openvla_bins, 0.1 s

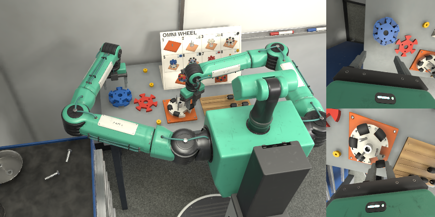R 135 -19 1704, 0 65 76, 81 -44 38, 27. L -224 -108 1670, -1 65 76, 99 -12 11, 85. Base. Camera 1362, 1 -65 -76

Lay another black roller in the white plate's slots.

124 131 128 127 125 125 30 128 128 128 128 128 128 196 128 128 128
